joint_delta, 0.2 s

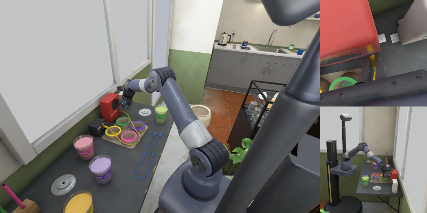R joints 14 62 50 19 50 -46, 723 -103 50, 37 15 -92, 38 -92 0, 11. Torso joints 503. Base. Camera -35 433 673, 52 -66 -55, -77 -64 5

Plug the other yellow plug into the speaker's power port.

R493515472501505507489 B500500500
